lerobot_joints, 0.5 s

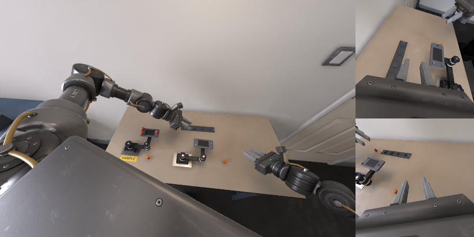R joints 44 59 -79 116 -12 -18 -119, 498 -198 112, 53 62 -57, 77 -64 1, 34. L joints 79 48 -119 109 -4 -1 -112, 511 142 127, 29 -75 -59, -93 -36 0, 28. Torso joints 811. Head 25 52. Camera 119 32 701, 56 26 -78, 43 -90 0
{"right_j1.pos": 44.1, "right_j2.pos": 59.0, "right_j3.pos": -79.2, "right_j4.pos": 116.4, "right_j5.pos": -12.4, "right_j6.pos": -18.1, "right_j7.pos": -118.5, "right_grip.pos": 30, "left_j1.pos": 78.8, "left_j2.pos": 48.3, "left_j3.pos": -119.0, "left_j4.pos": 108.6, "left_j5.pos": -4.3, "left_j6.pos": -1.3, "left_j7.pos": -111.9, "left_grip.pos": 25, "t1.pos": 811.3, "pan.pos": 25.2, "tilt.pos": 51.5}

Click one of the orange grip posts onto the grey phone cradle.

{"right_j1.pos": 44.1, "right_j2.pos": 59.1, "right_j3.pos": -79.2, "right_j4.pos": 116.3, "right_j5.pos": -12.4, "right_j6.pos": -18.1, "right_j7.pos": -118.5, "right_grip.pos": 30, "left_j1.pos": 74.5, "left_j2.pos": 54.7, "left_j3.pos": -120.8, "left_j4.pos": 94.0, "left_j5.pos": -1.2, "left_j6.pos": 15.0, "left_j7.pos": -117.6, "left_grip.pos": 25, "t1.pos": 811.2, "pan.pos": 25.2, "tilt.pos": 51.5}
